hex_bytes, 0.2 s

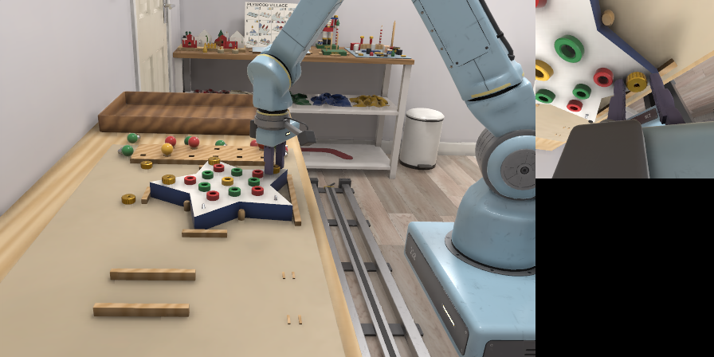R 18 358 923, 0 100 0, 54 0 84, 31. Base. Camera 1181, 1 38 92, 100 -3 0

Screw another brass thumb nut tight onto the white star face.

7B78147FE7FF7FD2B790E800800800
